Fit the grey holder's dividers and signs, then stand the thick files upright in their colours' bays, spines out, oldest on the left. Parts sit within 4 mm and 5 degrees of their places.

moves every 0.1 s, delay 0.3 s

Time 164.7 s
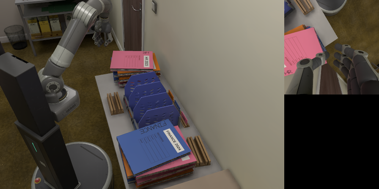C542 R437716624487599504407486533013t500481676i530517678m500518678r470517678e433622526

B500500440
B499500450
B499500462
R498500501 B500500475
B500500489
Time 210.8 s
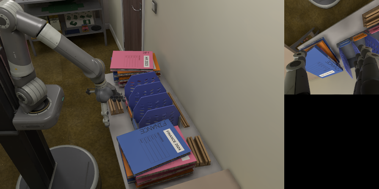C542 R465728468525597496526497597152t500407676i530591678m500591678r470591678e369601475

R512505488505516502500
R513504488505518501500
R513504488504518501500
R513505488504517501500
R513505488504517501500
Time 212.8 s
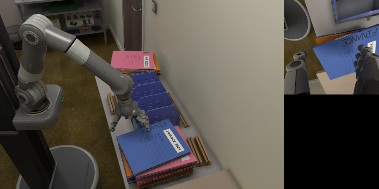C542 R489735447511599497599490502152t500407676i530591678m500591678r470591678e402609460

R509512493501517501500
R506516496501513501500
R502517498500508501500
R501512500
R500504500500501500500
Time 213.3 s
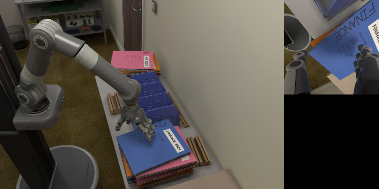C542 R494740442506600498594493467152t500407676i530591678m500591678r470591678e410614459

hold
hold
R500500500
hold
R500501500
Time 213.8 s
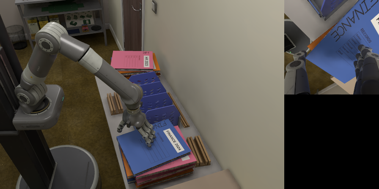C542 R495745442505600497591494460152t500407676i530591678m500591678r470591678e414616458

R500507500
R500514500
R500516500
R499514499500499500500
R499508496500495499500
R498506492501491501500
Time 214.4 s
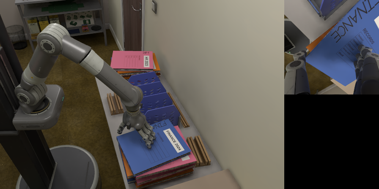C542 R495749442505600497592494460152t500407676i530591678m500591678r470591678e415617458

R497505487501486502500
R495505482500481502500i500498501
R495504480501478503500
R496504479501477503500
R497505477500477502500i500497502m500498501
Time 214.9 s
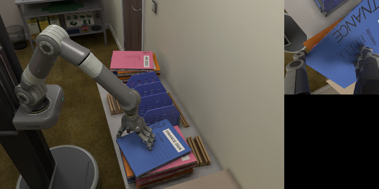C542 R494750438508600498596492472152t500407676i530592677m500591678r470591678e415617455

R497504476500477502500i500496502
R498504476501477503500m500497501
R500505475500477503500
R501504476500477502500i500495502r500499501
R501504478500477502500
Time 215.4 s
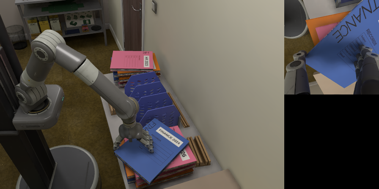C542 R493750426508600500599492506152t500407676i530592678m500592678r470591678e413619447

R502505479499477503500i500495502m500497502e503512479
R503504481499478503500e504512481
R503505485499481502500i500494502m500496502
R502505490499485502500
R501504495499490503500
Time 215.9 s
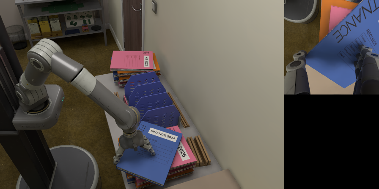C542 R494750414508600503591492540152t500407676i530592678m500592678r470591678e413622437

R500505497499493503500i500494502r500499500
R500505498t500501501m500496501
Ri500494502
Ri500494502
hold
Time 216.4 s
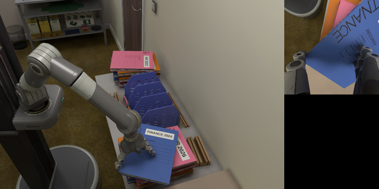C542 R495750411507600504586492551152t500407676i530591678m500591678r470591678e413624432

R500505498499493502500
R501505495499489502500
R504505491499485502500t500502501
R507505489499480502500i500494503m500496502
R510505488499477502500t500503501
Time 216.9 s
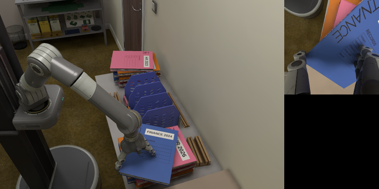C542 R495750410507600504585492552152t500406676i530591678m500591678r470590678e413625432

R511505488498476502500i500493503
R512505489498475502500
R514505492498475502500
R515505495498475501500m500495502
R516505498498475501500t500503501
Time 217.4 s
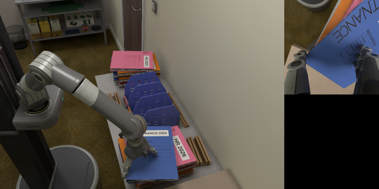C542 R499750404505600506566492574152t500407676i530591678m500591678r470591678e415629427

R517505499497475502500i500493502
R518505502497475502500
R518505504498476501500
R515505504497479501500
R511504504497484501500m500496501
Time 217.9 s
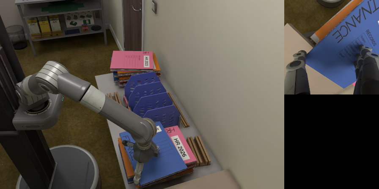C542 R508750402503600508536492593152t500407675i530591678m500591678r470590678e420637422

R501500503497494501500t500504501
R491494503497502501500t500503501i500492501m500494500r500495500
R489484503497503500500t500501501i500494500
R491475503497502499500t500499500i500494499m500493499r500492500
R493473507497507497500m500496500r500496500
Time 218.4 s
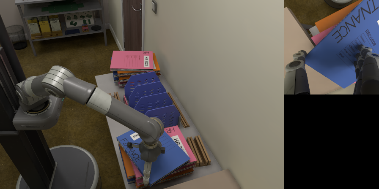C542 R512750404501600508521492597152t500408676i530588679m500589678r470590678e424642422

R494476512496513496500i500496500m500496500r500496500
R495481517496516495500i500496500m500496500r500496500
R496487519496517495500i500496500m500492500r500492500
R497492520497517495500i500496500m500496500r500491500
R497494521497516494500i500496500m500496500
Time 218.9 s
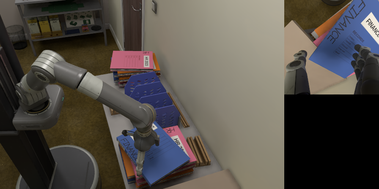C542 R508737408508600501537496593148t500408676i530579678m500580678r470580679e416629429

R497495522497516494500i500496500m500496500
R496496522497516494500i500492500m500492500r500496500
R496497521497516494500i500490500m500491500
R497498521497516494500i500493500m500496500r500493500
R496498522497517494500i500496500m500496500r500496500
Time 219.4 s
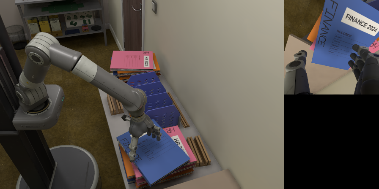C542 R506733419517598491565496576140t500408676i530572678m500571678r470571678e410618441

R496498522498517493500i500495500m500496500r500493500
R496498522498516493500m500496500r500496500
R495499522498516493500i500492500m500492500r500493500
R495500522499517493500i500500499m500500499r500501500
R495500521499516492500t500506502i500498500m500499500r500498500
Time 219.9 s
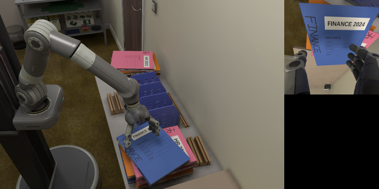C542 R504732431525595479585489552132t500408676i530562678m500563678r470563678e406612455

R495500520499516492500t500503500i500497500m500497500r500497500
R495500521500516492500t500510499i500490500m500490500r500489499
R495501520500516491500t500508499i500488500m500488500r500489500
R494503519499516491500t500513499i500488500m500488500r500488500
R494504519500516491500t500517499i500495500m500495500r500495500e499499513
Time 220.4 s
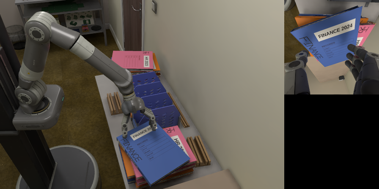C542 R502732442531590469594476524123t500412677i530556678m500558678r470558678e403609467

R495504519500515490500t500519500i500495500m500492500r500492500e500500512
R494505518500515490500t500518500i500495500m500495500r500495500
R494505518500515489500t500517500i500495500m500495500r500495500
R494506517500514489500t500514500i500495500m500495500r500495500
R494507516500514489500t500512500i500495500m500495500r500495500
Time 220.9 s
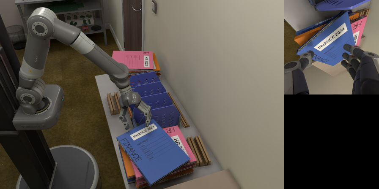C542 R499733453536584459591459496087t500434676i530544678m500544678r470544678e402608475

R494508516500514488500t500511500m500495500r500495500
R494508516500514488500t500512500i500497500
R493509514501513487500t500502500
R494510513501512487500t500507498i500495499m500495499r500495499
R494512511500512487500t500504500i500499500m500499500r500499500
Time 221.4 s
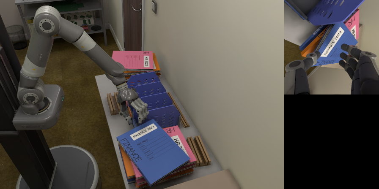C542 R495737462540575448576441473060t500453676i530537678m500537678r470537678e403610484

R496513509500513487500t500505499i500498500m500498500r500498500
R498516505500512486500t500510498i500496499m500496499r500496499
R500518500500511487500t500502500i500501500m500502500r500501500
R502517495500508490500
R505514493500505493500
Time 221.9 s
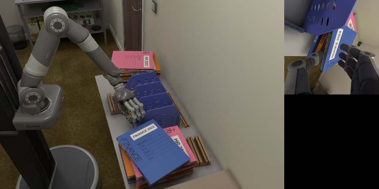C542 R493743468545565439550425457049t500461675i530534678m500534678r470534678e409614494

R503509494500503497500
R501504498
hold
hold
hold
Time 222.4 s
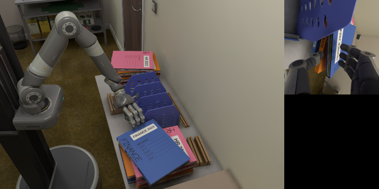C542 R494750466546559433534419452049t500463676i530535678m500535678r470535678e418622501

R504504495
R508508490500501500500
R510509488
R509506489
R507502490
R507500490
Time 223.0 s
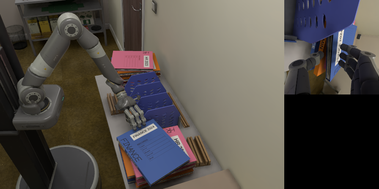C542 R496753463545559433533419452050t500463676i530535678m500536678r470535678e420624501

R504500494
R501500498
hold
Ri500492500m500492500r500492500
Ri500489500m500489500r500488500
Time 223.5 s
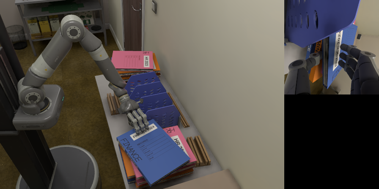C542 R500754458545559433533419452050t500462676i530535678m500536678r470535678e423626499

Ri500489500m500488500r500488500
Ri500489500m500488500r500489500
Rt500503500i500502500m500502500r500502500
Rt500507499i500502499m500503499r500502499
Rt500512497i500501498m500501498r500500498
Rt500511497i500498499m500498499
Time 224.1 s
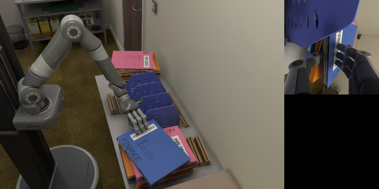C542 R500754458545559433533419452037t500462676i530523678m500523678r470522678e423626499

Rt500512497i500496499m500496499r500496499
Rt500510498
Ri500495499r500495499
hold
R500499500501500500500
hold
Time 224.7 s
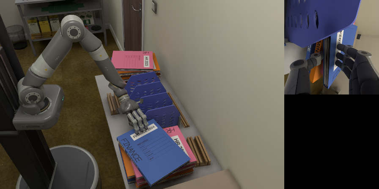C542 R500754458545558433533419452034t500467675i530524677m500524677r470523677e423626499

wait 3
R499499500
hold
hold
R500484500502500501500
R501468499504500503500
R502455496507500504500t500510498i500495499m500496500
R503447495508500505500i500494499r500496500
R505443494508500505500t500509498i500493499m500496500r500497500
R506444493508500506500t500509498i500492498m500496499r500497500
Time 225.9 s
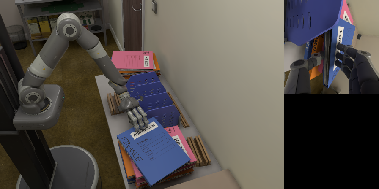C542 R500747458544561434534421450032t500468675i530524677m500523677r470522677e418621496

R507445491508500506500t500509498i500491498m500496499r500497500
R508445489508500505500i500490497
R510445487508499506500t500510498i500489497r500498500
R512446484509499506500m500497500
R514448481509499506500t500511497i500489497r500498500
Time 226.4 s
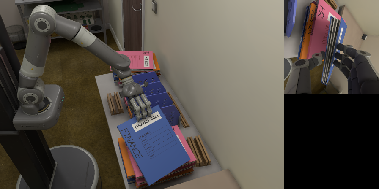C542 R503718453537574444541433438025t500471675i530523678m500519677r470517676e399608481

R515450479509499507500m500496499r500497499
R516456476511500508500t500511496m500496499r500494498
R516462477513501508500i500496499m500496499r500492497
R507463493513502507500
R497460514512504504500t500510497r500491497
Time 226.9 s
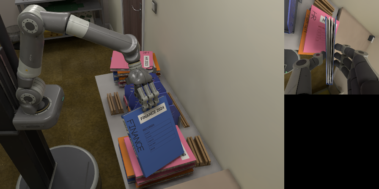C542 R510690444528586458549449429022t500473676i530516677m500518677r470518678e395606474

R489460532510505502500i500494498m500495498
R486464540508506502500
R486468542506506501500
R485469543505506500500
R484470545504506499500
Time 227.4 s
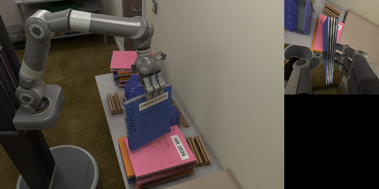C542 R511670446516597480549474417021t500474675i530518678m500518678r470517678e402608471

R485474546504506499500
R487482548505506500500
R488489548505506501500
R490496542504505501500
R493500535503504501500
